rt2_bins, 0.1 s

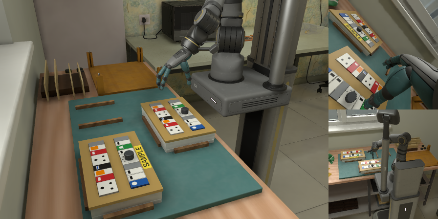R 360 172 975, 1 0 -100, 100 0 1, 81, tips 12 -10 103, 20 89 104, 5 90 105. Base. Camera 681 949 1321, -30 -83 -46, -94 34 0

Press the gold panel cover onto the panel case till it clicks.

1 128 128 128 128 128 128 0 128 128 128 128 128 128 128 128 128 128 128 128
